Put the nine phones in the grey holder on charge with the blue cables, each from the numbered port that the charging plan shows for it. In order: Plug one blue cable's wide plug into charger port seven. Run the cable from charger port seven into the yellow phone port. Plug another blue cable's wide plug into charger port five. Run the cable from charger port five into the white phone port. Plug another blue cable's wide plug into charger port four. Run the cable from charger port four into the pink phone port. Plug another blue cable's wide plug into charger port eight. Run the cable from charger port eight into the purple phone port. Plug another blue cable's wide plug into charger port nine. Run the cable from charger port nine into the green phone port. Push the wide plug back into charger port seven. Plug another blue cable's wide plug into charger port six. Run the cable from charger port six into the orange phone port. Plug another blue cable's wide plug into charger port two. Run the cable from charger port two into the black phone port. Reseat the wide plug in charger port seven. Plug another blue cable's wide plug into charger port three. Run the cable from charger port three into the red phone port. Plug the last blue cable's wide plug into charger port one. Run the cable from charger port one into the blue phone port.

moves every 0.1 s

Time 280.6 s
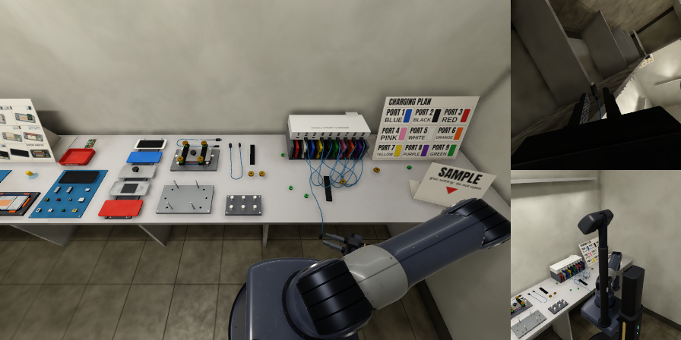C552 R574708323414526544450480416028e625607298 E500552

hold
hold
hold
R499500501
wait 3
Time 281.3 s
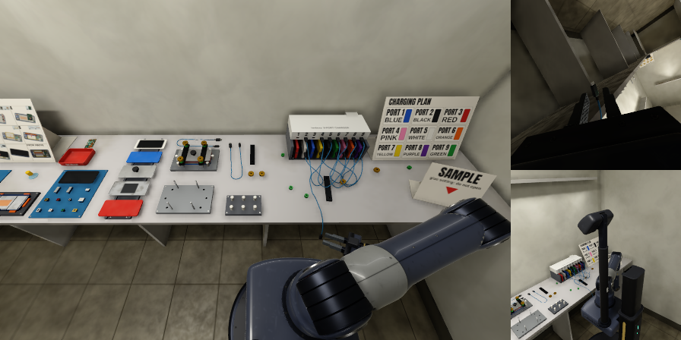C552 R574708324414526544450479416028e625607298 E500552

R497501501500500500497
R494502503500501499500
R490502505
R489503506
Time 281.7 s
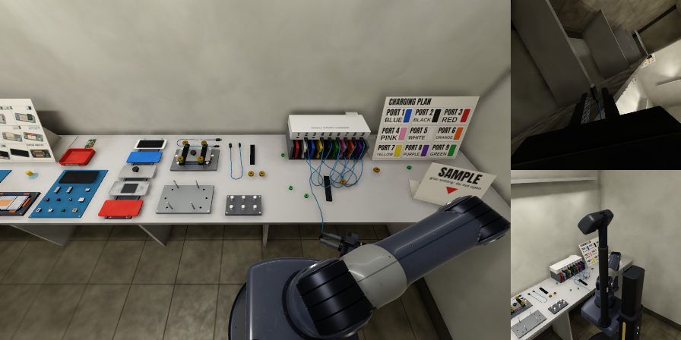C552 R571708325415527545449480416025e624608300 E500552

R490503506
R493502504
hold
hold
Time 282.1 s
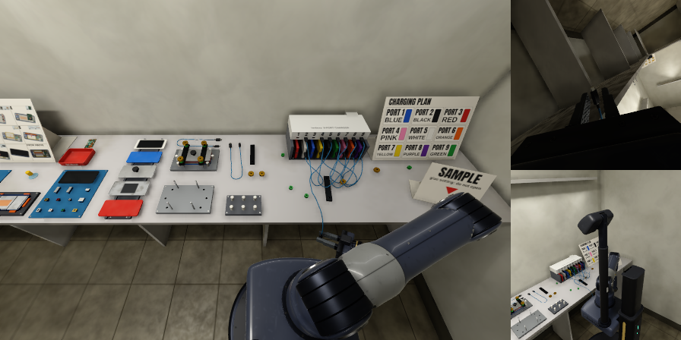C552 R568710327415527545449480416025e623609302 E500552

R499499500500501500475
hold
hold
R500500499
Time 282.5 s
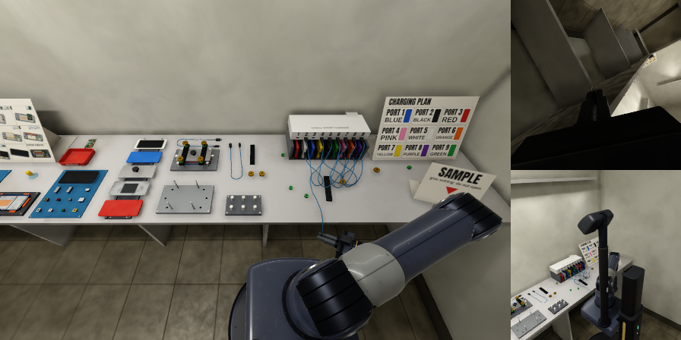C552 R568709327415527546448480417006e623609302 E500552

hold
hold
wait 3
R500498499498503498500
R500496499497506497500
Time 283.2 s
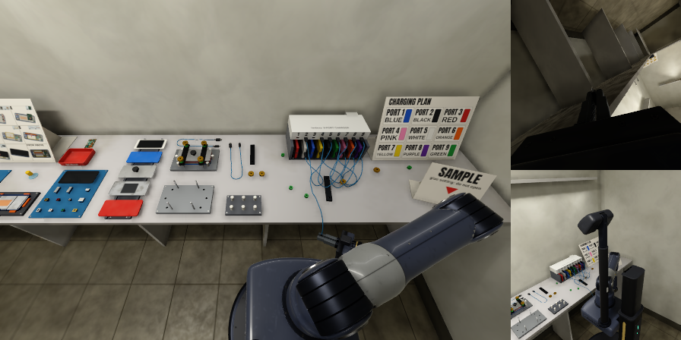C552 R568709326416528547447479418006e623608301 E500552

R500491499493507495500
R499485498488507493500
R499476498482505492500
R499470498477502491500
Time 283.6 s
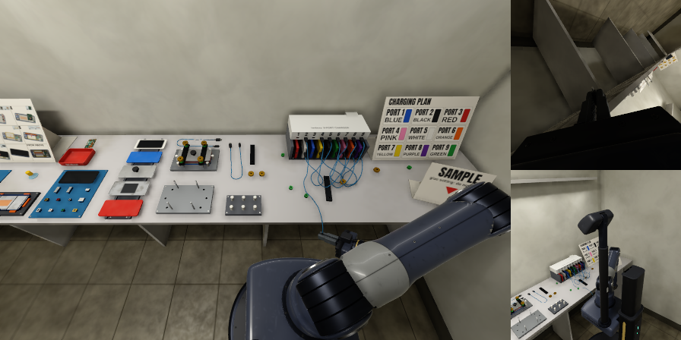C552 R568704326424542550438473427006e620592301 E500552

R499465500473495491500
R500462501471489491500
R501461504473484488500
R503464507478480486500
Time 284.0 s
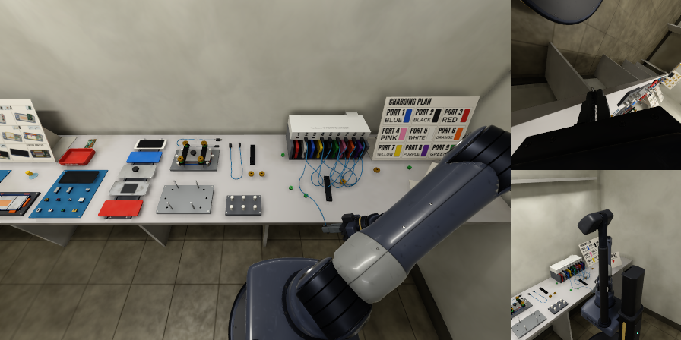C552 R569687326430570514440453435006e598562309 E500552

R505466511482475482500
R507469515487472479500
R508472518494470477500
R510474521499468475500
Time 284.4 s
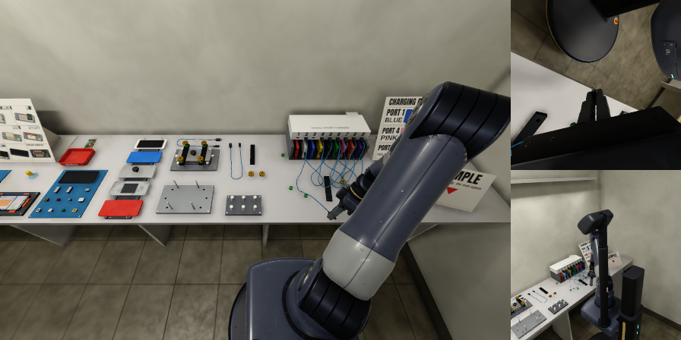C552 R572673333459588475455457422006e574547313 E500552

R512476524503466475500
R514479527506466477500
R516481530509464481500
R517484533511463486500
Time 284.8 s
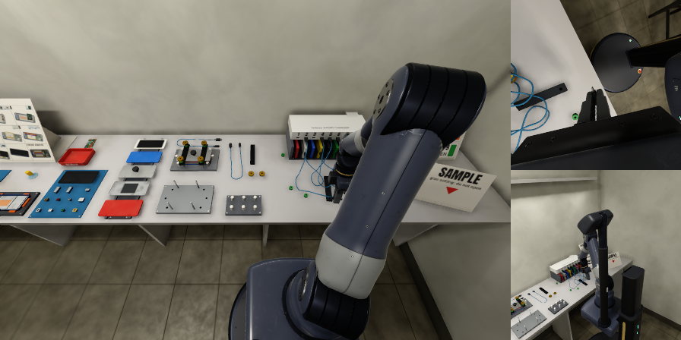C552 R578663345506596474491475404006e558540311 E500552

R519488535511462492500
R521491538510461496500
R521493540509460499500
R521494540508460502500
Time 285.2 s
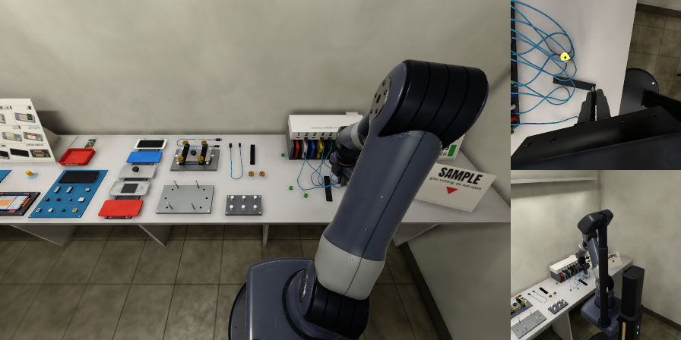C552 R586659362521598498546488412006e556538309 E500552

R519496540507460504500
R517499541504460504500
R513503543501461504500
R510507543499463504500
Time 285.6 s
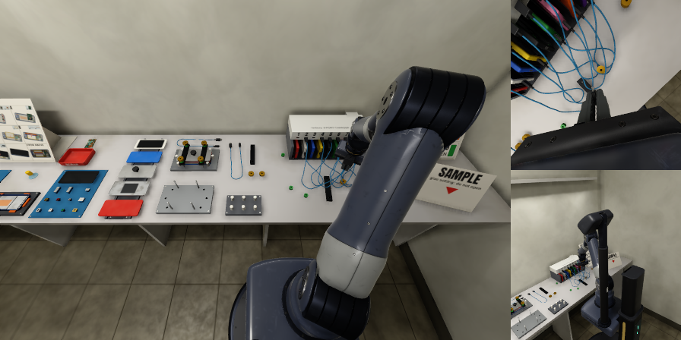C552 R593659380510599514588497453006e563544315 E500552

R507511542497466503500
R505515539497471502500
R503515533498479501500
R502513526498486500500
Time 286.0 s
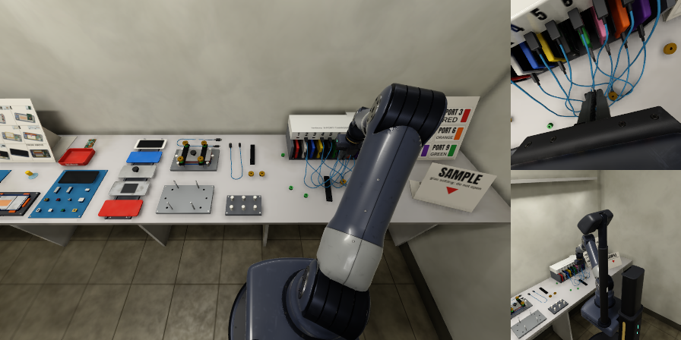C552 R596665397501599512600500494006e568557327 E500552

R501510517499492499500
R500507509
R500503503
R500500500
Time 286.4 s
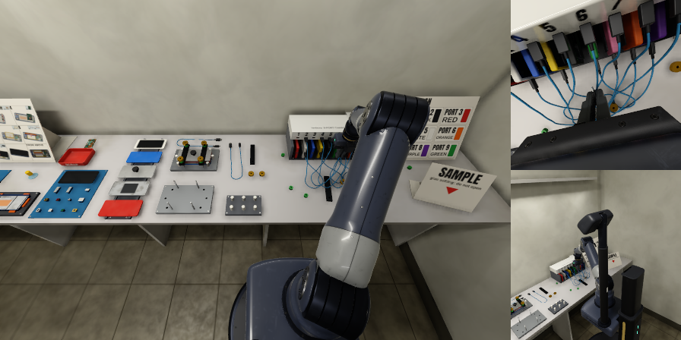C552 R596669403501599511600499501006e569562332 E500552

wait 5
R501499498
hold
R500499499
hold
R499499500
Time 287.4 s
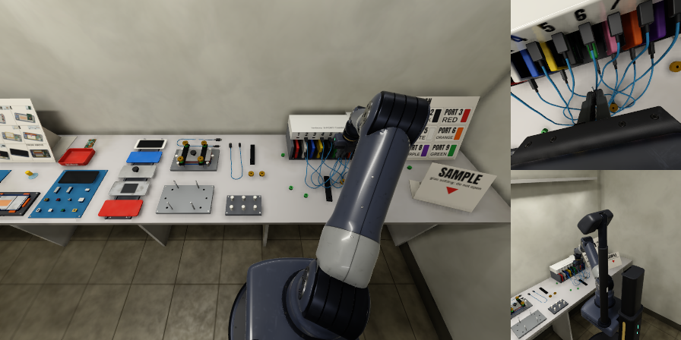C552 R596669403501599511600499501006e569562331 E500552

R498499502
R495499504500500501500
R493502508
R492507511
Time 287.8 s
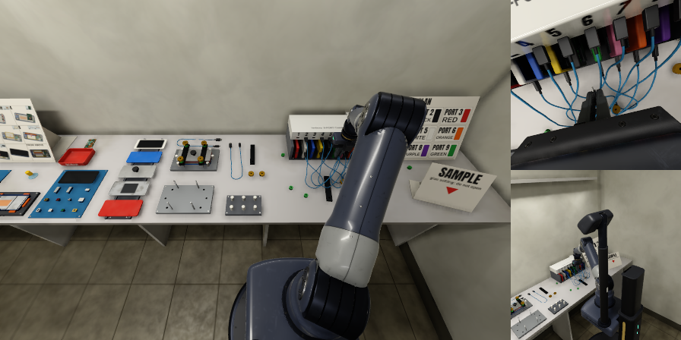C552 R594669405500599510600500501006e568564333 E500552

R493513511
R495517508
R496518505
R495518503
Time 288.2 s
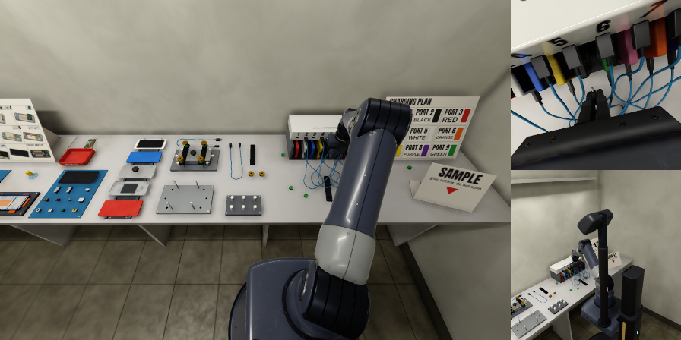C552 R592676409500599510600500501006e568569337 E500552

R496515503
R497512503
R498506503
R499503504
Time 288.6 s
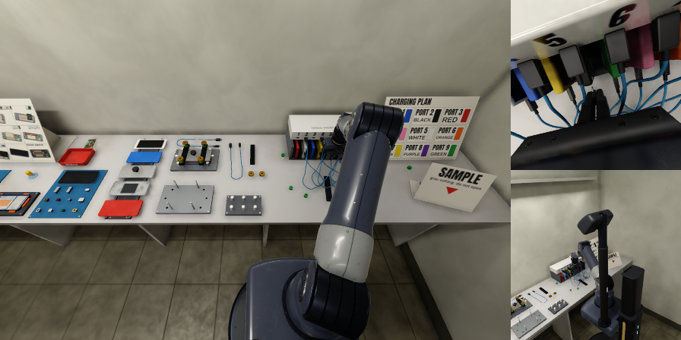C552 R591682410500599510600500501006e568573339 E500552

R500501505
R500500506500501500500
R500499506
R500499506500500500500
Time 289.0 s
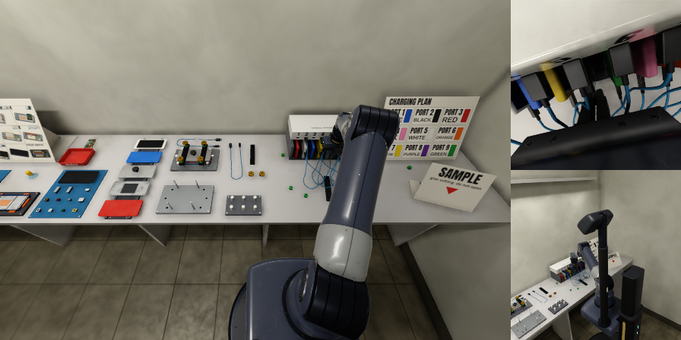C552 R590682413500600510600500500006e568576341 E500552

R500498506
R500498507
R500498508
R500498507
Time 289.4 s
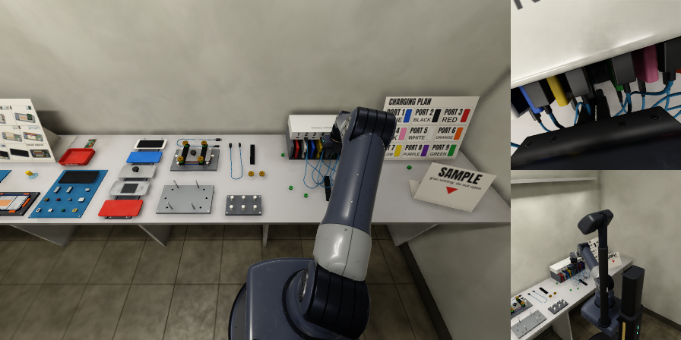C552 R590682415500600509600500501006e568578342 E500552

hold
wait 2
R500498504
R500498502
R500498501
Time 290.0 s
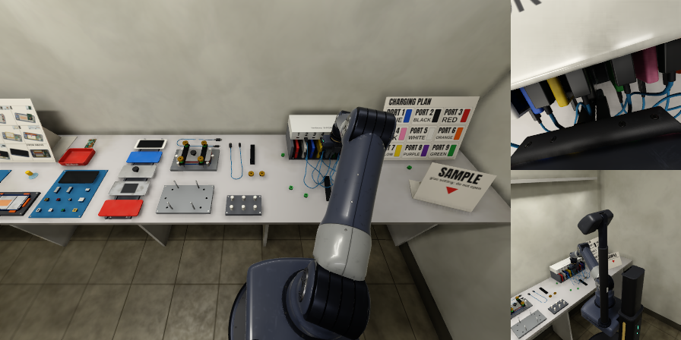C552 R590682415500600509600500501006e568578342 E500552

R500498499501500500512
hold
hold
hold
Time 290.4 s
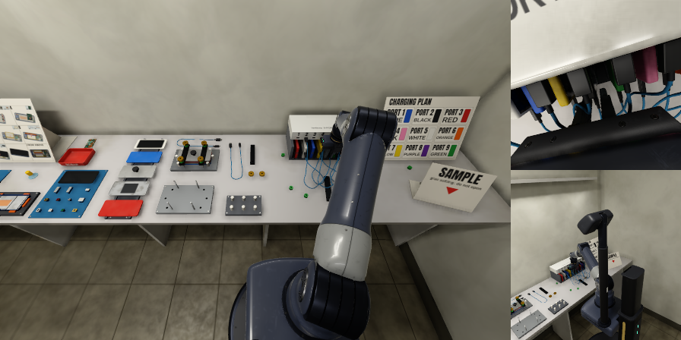C552 R590682415500600510600500501018e568577342 E500552

R500498499
R500495498
R500490496
R500481492
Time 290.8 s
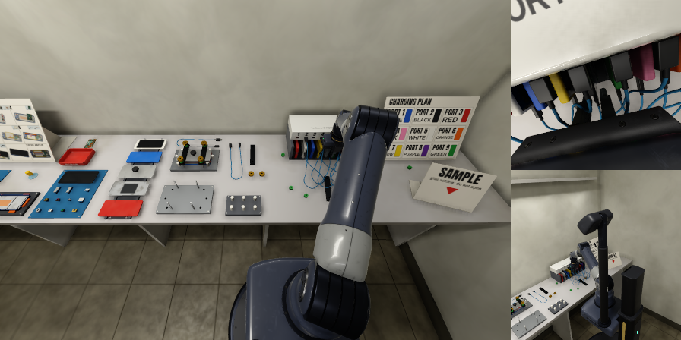C552 R590680414500600510600500501018e568575341 E500552

R500472489
R500468487
R500469486
R500476489
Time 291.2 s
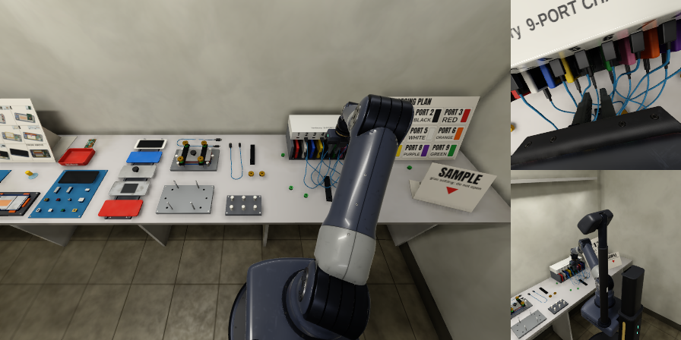C552 R591669410500599510600500501018e566565335 E500552

R500484492
R500492495
R500497498
hold
hold
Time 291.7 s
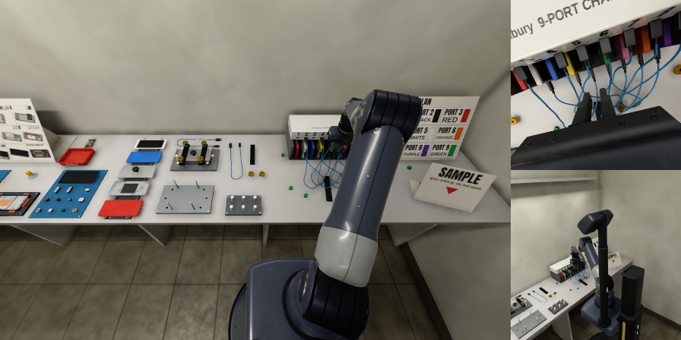C552 R591663407500599510600500501018e566562332 E500552

R500494500501500500508
R501489501502500500500
R505485504504500500500
R511485507505500500500
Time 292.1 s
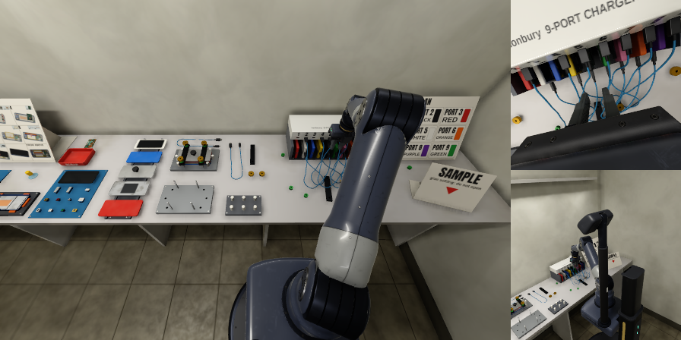C552 R592660408500599513600500501026e566560331 E500552

R520486512506500500500
R527489516507500500500
R529495519507500500500
R529501520506500500500
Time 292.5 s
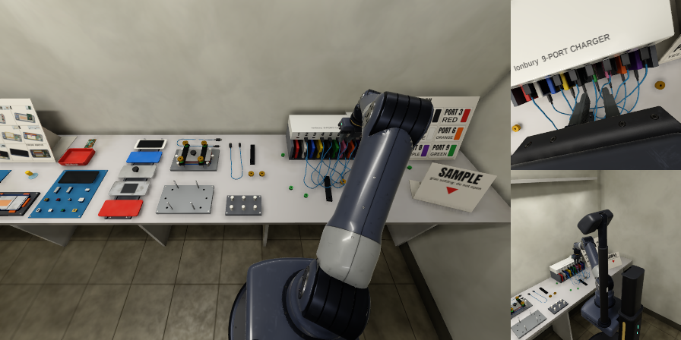C552 R602655416500597523600500501026e571563331 E500552

R523507519505500500500
R515511517504500500500
R508514514
R503515509
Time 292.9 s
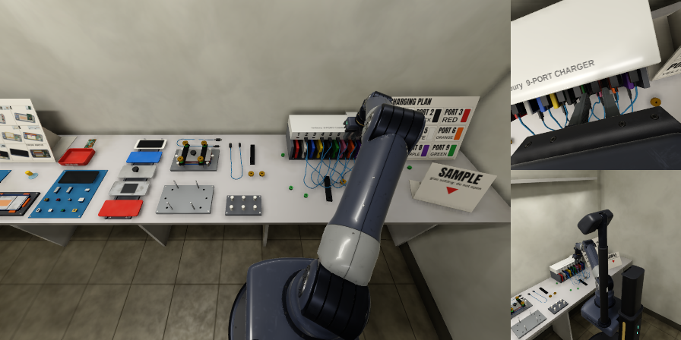C552 R609660423499596527600501501026e576573336 E500552

R500513505
R499509503
R500507501
R500504500
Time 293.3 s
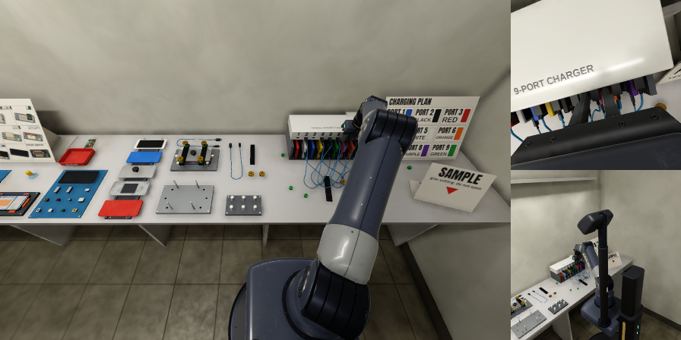C552 R610665425499596528600500501026e576577338 E500552

hold
hold
R499499499500500500474
hold
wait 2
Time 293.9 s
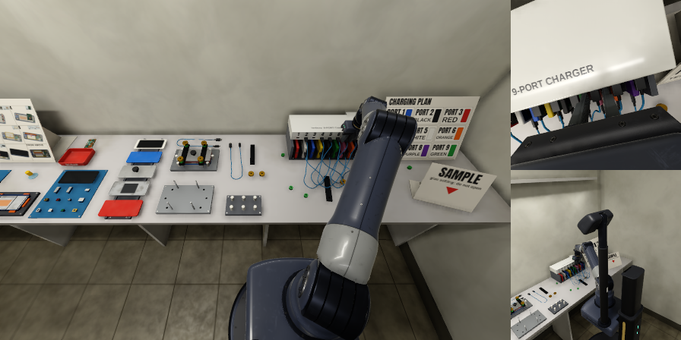C552 R609666425499596528600500501026e576577338 E500552

hold
hold
hold
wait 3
R500500498
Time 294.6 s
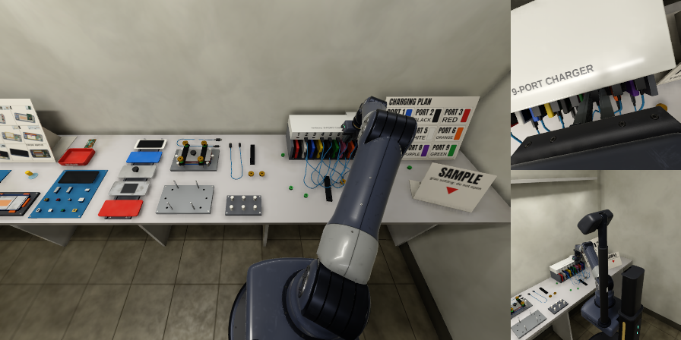C552 R609666425499596528600500501015e576577338 E500552

R500500496
R500499494
R500499491
R500499488
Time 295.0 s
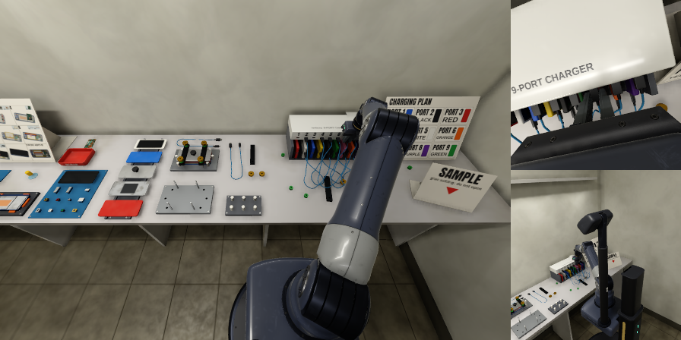C552 R609666424500596528600500501015e576575337 E500552

R500499486
R500499490
R500499494
hold
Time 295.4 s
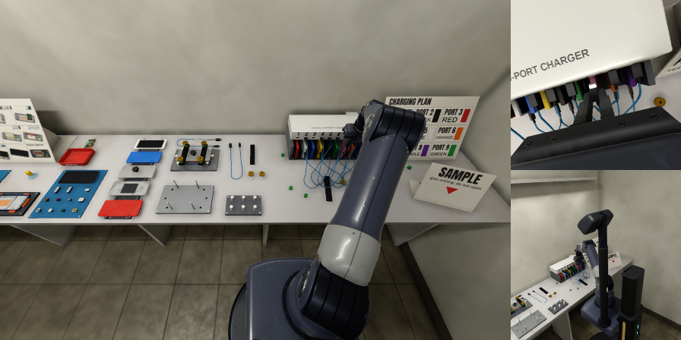C552 R610666420499596528600500501015e576572335 E500552

R500499498
hold
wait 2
R499499499499500500500
hold
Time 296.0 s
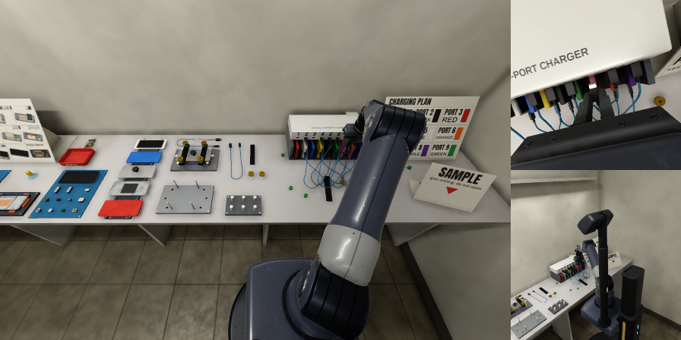C552 R610666420499596527600500501015e576572335 E500552

R500499500498500499500
R500498502498500499500
R500498503498500500500
R500498504
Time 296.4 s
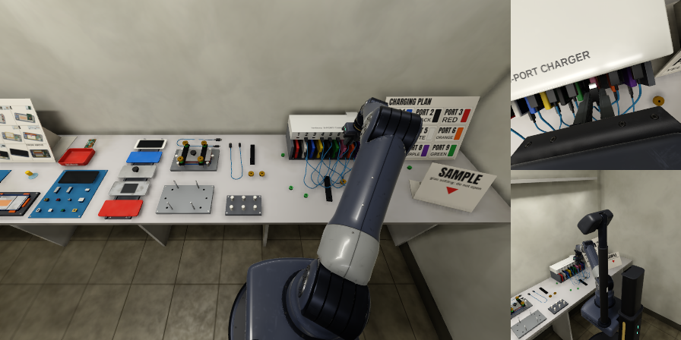C552 R610666421500597524600500501015e576574337 E500552

R499499505
R499499506
R500499506
R500499505
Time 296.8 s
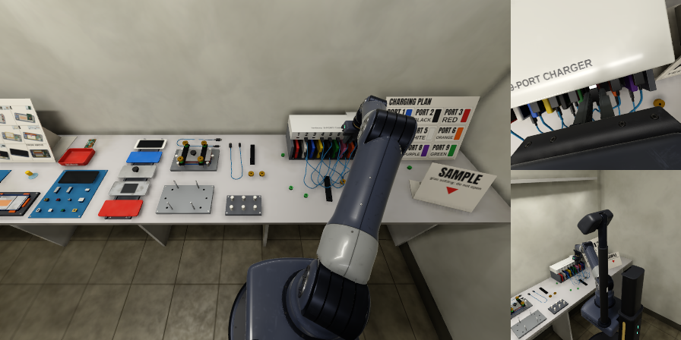C552 R609666423500597524600500501015e576577338 E500552

R500499506
R500499508
R500499509
R500499509
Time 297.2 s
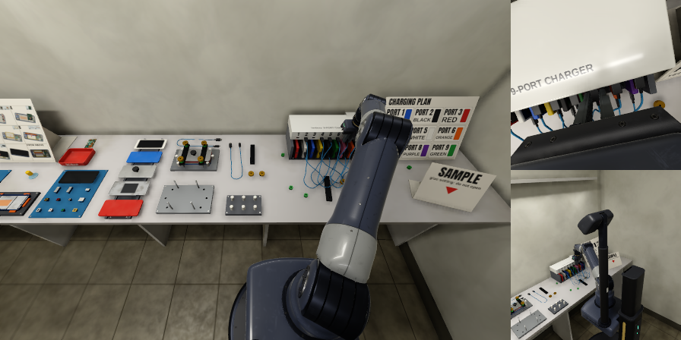C552 R610666425499597522600500501015e576580340 E500552

R500499507
R500499507
hold
hold
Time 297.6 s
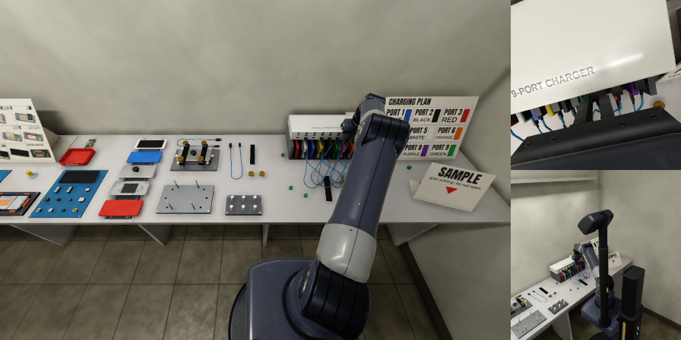C552 R610666426499598522600500501015e576581341 E500552

hold
R500499505
R500499503
R500499501
R500499500502501500511
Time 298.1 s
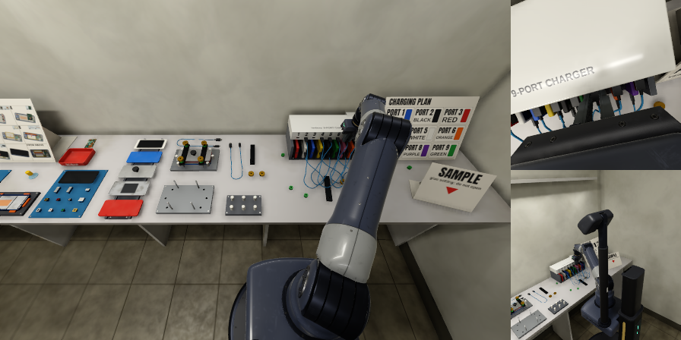C552 R610666425500597523600500501015e576580340 E500552

R499499499
hold
hold
R500498499
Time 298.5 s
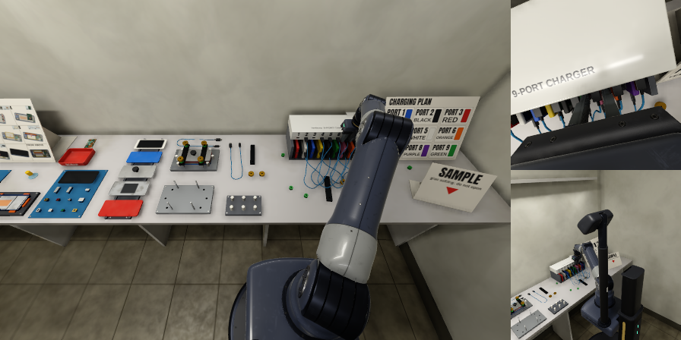C552 R609666425500597524600500500026e576579339 E500552

R500496498
R500492497
R500487494
R500483490
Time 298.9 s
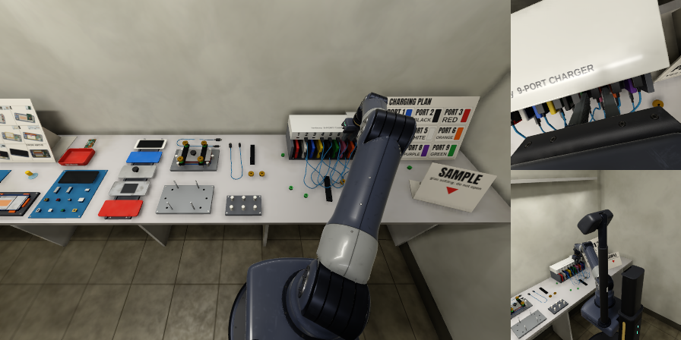C552 R609663424500597524600500500026e576576338 E500552

R500481487
R500482486
R500486488
R500490490
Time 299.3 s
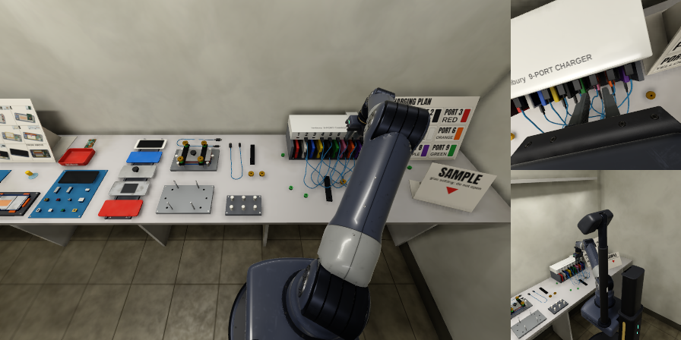C552 R610655419500597524600500500026e575568333 E500552

hold
hold
hold
R499499499
